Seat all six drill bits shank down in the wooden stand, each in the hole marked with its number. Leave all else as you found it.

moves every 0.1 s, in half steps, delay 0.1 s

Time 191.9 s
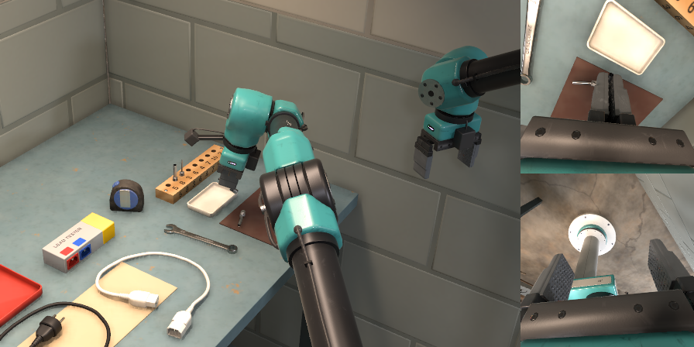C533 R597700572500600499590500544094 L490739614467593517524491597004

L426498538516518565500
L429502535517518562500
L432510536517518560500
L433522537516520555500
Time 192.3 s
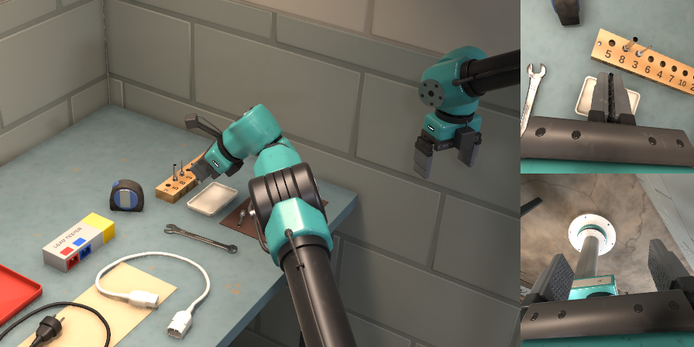C533 R597700572500600499590500544094 L472738623429561534540497591004

L439530535515520546500
L452530526510512527500
L469524515
L485512506
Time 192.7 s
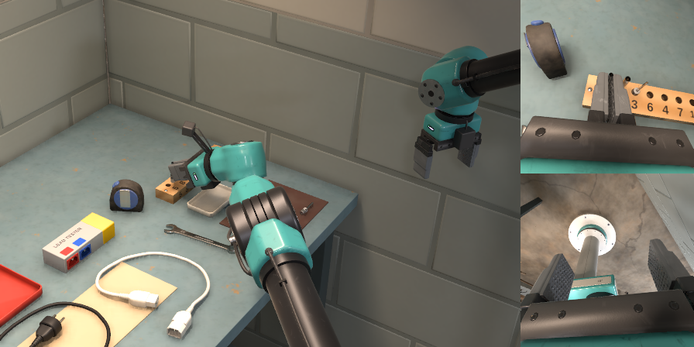C533 R597700572500600499590500544094 L463743628421543544549500587004

hold
hold
L501504502
L501506502
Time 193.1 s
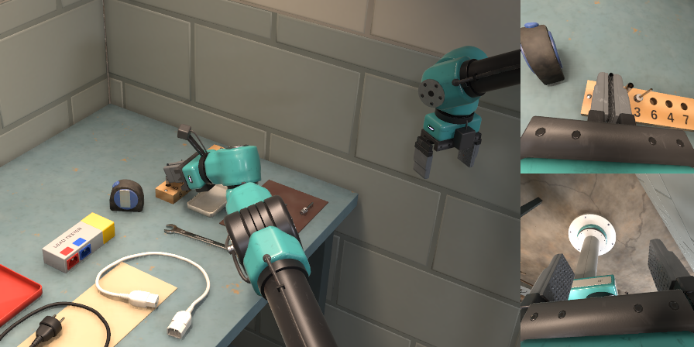C533 R597700572500600499590500544094 L461744629421542544549500587004

L500510500
L500508500
L500506500
hold
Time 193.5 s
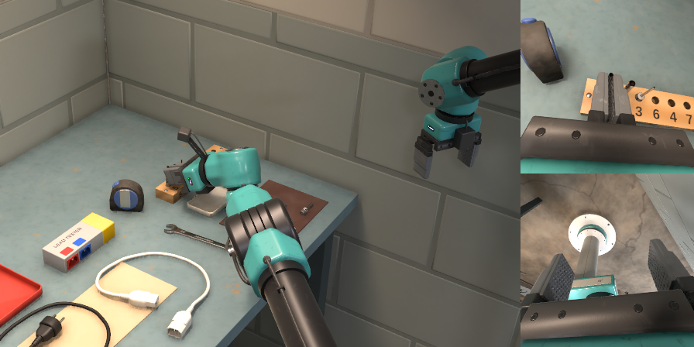C533 R597700572500600499590500544094 L462746629421542544549500587004

hold
L500502500
L500506500
L500508500
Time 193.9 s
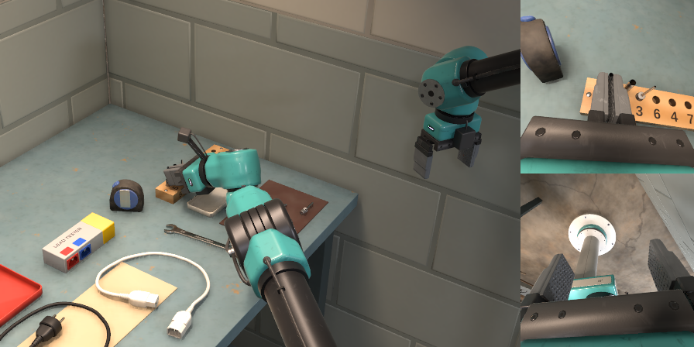C533 R597700572500600499590500544094 L462747629421542544549500587004

L500508500
L500506500
hold
hold
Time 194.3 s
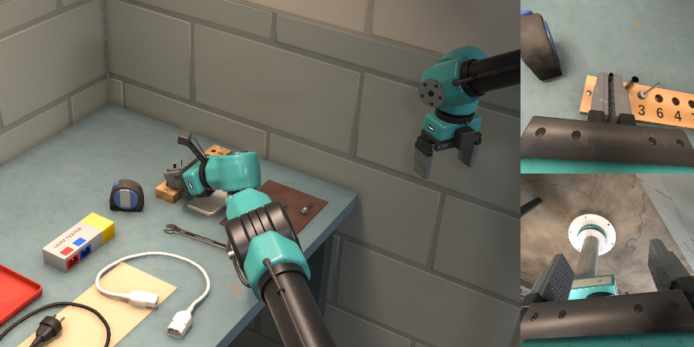C533 R597700572500600499590500544094 L462748629421542544549500587004

L500500500500502500510
L500500500500502500508
L500500500500500500500
L500500500
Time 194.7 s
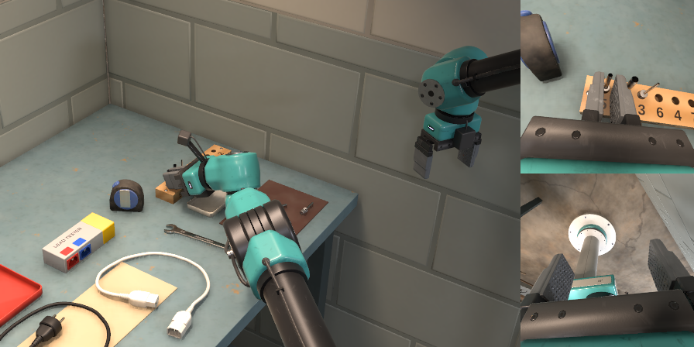C533 R597700572500600499590500544094 L462748629421542545549500587012

hold
hold
L512494493
L528486484502496496500
L543480471511484477500
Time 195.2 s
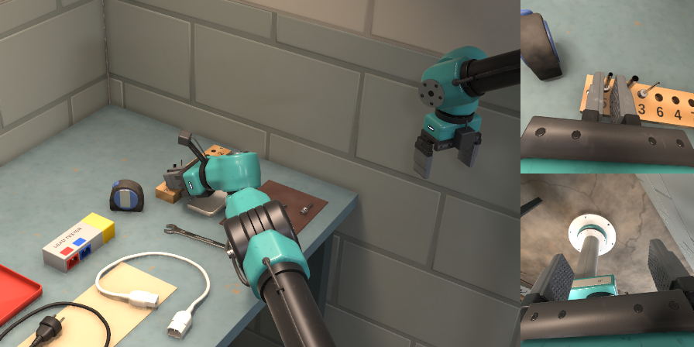C533 R597700572500600499590500544094 L463747628421542544549500587012

L549482459521472457517
L548484454529460441500
L548490454533454433500
L548496454535450429500
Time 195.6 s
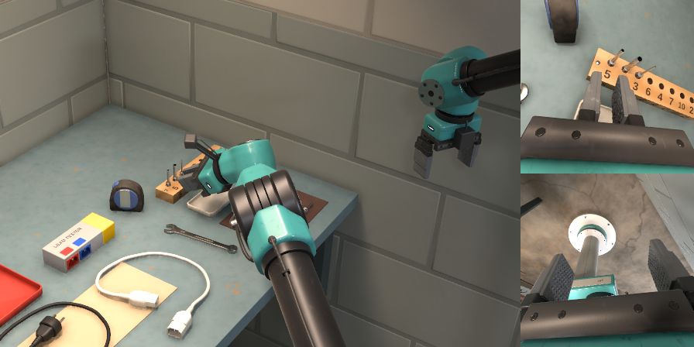C533 R597700572500600499590500544094 L474744619430561536523471593026

L547498455532450429500
L549500456531450427500
L552500456531448427500
L552502459530448430500
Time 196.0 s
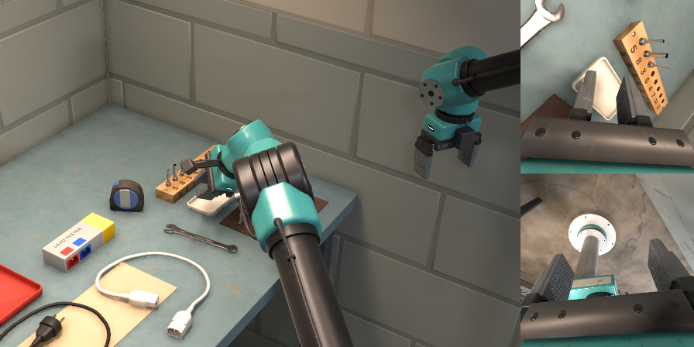C533 R597700572500600499590500544094 L484743610455583533469450581029

L550504460531448427500
L549506461529448429500
L545506464529448429500
L543510471526450431500
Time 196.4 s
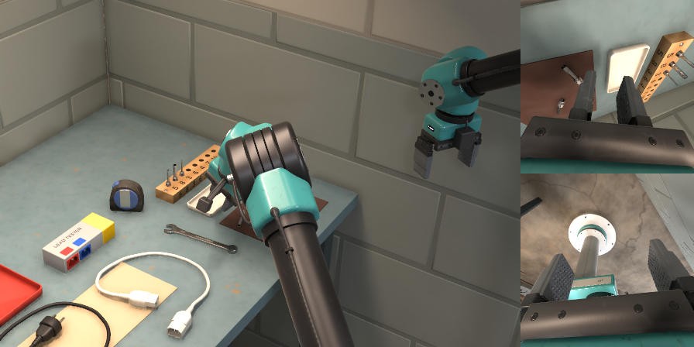C533 R597700572500600499590500544094 L495744602487590542420465548029

L537512473523454438500
L527510480517464452500
L513506488510478470500
L508506494506490485500
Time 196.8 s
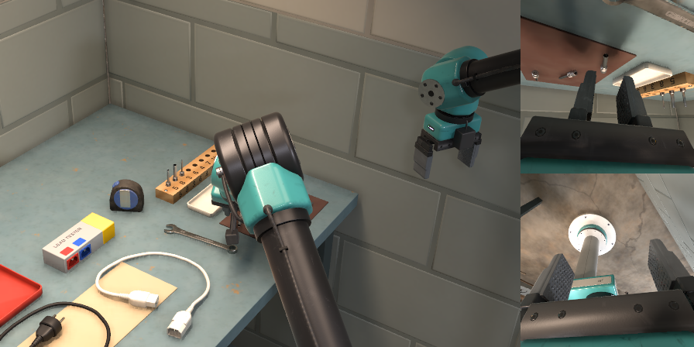C533 R597700572500600499590500544094 L502746597507583555402496518029

hold
hold
hold
L499514508
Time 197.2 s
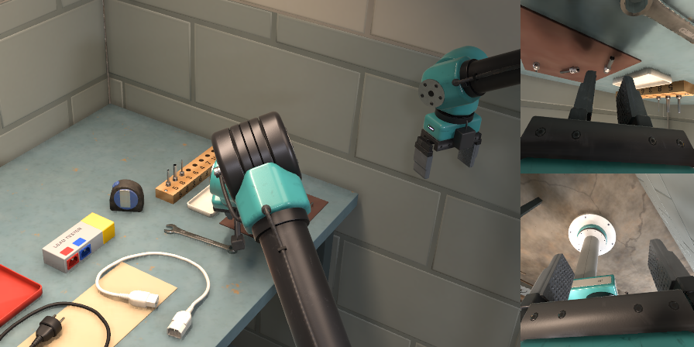C533 R597700572500600499590500544094 L502747596509582557401500515029

L497528520500502500500
L499536523
L501530522500502500500
L500526517
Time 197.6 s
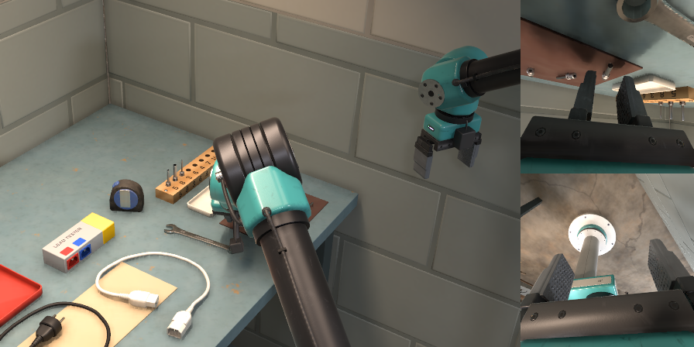C533 R597700572500600499590500544094 L502752600509582557401500516029

L501518512
L500510507
hold
L500502503
